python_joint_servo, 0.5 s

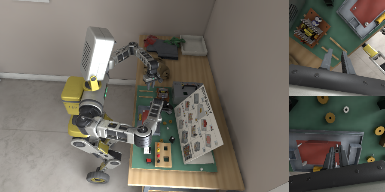R joints 99 18 -109 97 -83 73 -119, 420 -31 878, 0 0 -100, 27 -96 0, 12. L joints 84 55 -73 118 92 -102 3, 383 212 964, 0 0 -100, -86 -50 0, 25. Torso joints 374. Base. Camera 315 -741 1988, 2 64 -76, 100 3 5
right.servo_j([1.726, 0.316, -1.895, 1.696, -1.455, 1.276, -2.071])
right.gripper.move(0.012)
left.servo_j([1.460, 0.953, -1.279, 2.058, 1.610, -1.779, 0.059])
left.gripper.move(0.025)
torso.move(0.374)
base.move(0.000, 0.000, 0.000)

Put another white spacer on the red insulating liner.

right.servo_j([1.712, 0.314, -1.904, 1.693, -1.470, 1.264, -2.069])
right.gripper.move(0.000)
